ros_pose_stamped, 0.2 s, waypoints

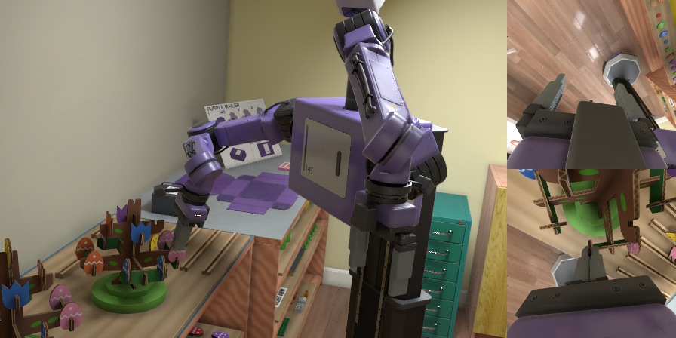R 419 -183 941, 22 -15 -96, 1 -99 16, 5. L 333 484 1149, 0 0 -100, 0 -100 0, 94. Base. Camera 922 1194 1560, -44 -86 -27, -90 44 6
right_pose: {position: {x: 0.4189, y: -0.1826, z: 0.9408}, orientation: {x: 0.991, y: 0.012, z: 0.109, w: 0.078}}
right_gripper: {position: 0.0054}
left_pose: {position: {x: 0.3328, y: 0.4838, z: 1.1492}, orientation: {x: 1.000, y: 0.000, z: 0.000, w: 0.000}}
left_gripper: {position: 0.0940}
base: {forward: 0.0000, left: 0.0000, turn_left: 0.000}

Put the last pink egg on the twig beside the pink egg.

right_pose: {position: {x: 0.4196, y: -0.1826, z: 0.9390}, orientation: {x: 0.991, y: 0.017, z: 0.106, w: 0.075}}
right_gripper: {position: 0.0004}
left_pose: {position: {x: 0.3330, y: 0.4832, z: 1.1493}, orientation: {x: 1.000, y: 0.000, z: 0.000, w: 0.000}}
